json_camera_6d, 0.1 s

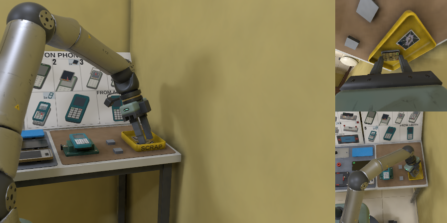R -70 84 1128, 32 94 9, 34 -20 92, 45. Camera 369, 5 -97 -23
{"arm": {"position": [-0.070, 0.084, 1.128], "rotation": [-0.884, 0.266, 0.385, 0.341, -0.199, 0.919], "gripper": 0.045}}

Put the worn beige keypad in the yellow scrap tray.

{"arm": {"position": [-0.069, 0.089, 1.128], "rotation": [-0.884, 0.265, 0.385, 0.340, -0.200, 0.919], "gripper": 0.036}}
